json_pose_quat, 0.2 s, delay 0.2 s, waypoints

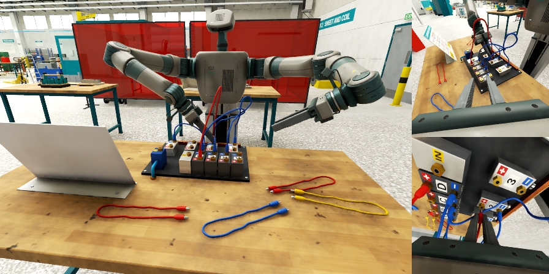R 513 -7 969, -14 61 -78, -97 -23 0, 13. L 704 236 1101, -31 -78 -54, -93 36 2, 34. Base. Camera 1429 88 1327, -93 -12 -36, -13 99 0
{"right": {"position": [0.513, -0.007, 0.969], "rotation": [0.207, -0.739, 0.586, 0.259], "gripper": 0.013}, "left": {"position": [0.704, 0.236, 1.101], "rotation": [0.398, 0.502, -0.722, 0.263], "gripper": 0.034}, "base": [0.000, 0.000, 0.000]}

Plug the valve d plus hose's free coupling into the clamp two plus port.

{"right": {"position": [0.513, -0.007, 0.957], "rotation": [0.206, -0.740, 0.585, 0.258], "gripper": 0.000}}
